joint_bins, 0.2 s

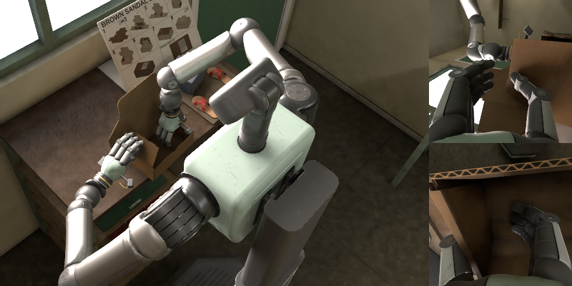R joints 84 32 -112 101 -69 -11 65, 475 -175 861, 0 -6 -100, -6 100 -6, 53, tips 0 -42 145, 23 27 145, 0 29 145, -23 28 145. L joints 24 42 -58 91 -16 54 35, 462 10 1010, 5 -96 28, 2 -28 -96, 30, tips 0 28 147, 23 -19 146, 0 -20 146, -23 -20 147. Torso joints 816. Base. Camera -274 608 2348, 34 -47 -81, -74 -67 8

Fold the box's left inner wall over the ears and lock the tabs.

128 128 128 128 128 128 128 107 128 128 128 128 128 128 128 128 128 128 128 128 128 129 128 128 128 127 128 57 128 126 128 128 128 128 128 128 128 128 128 128 128 128 128 128
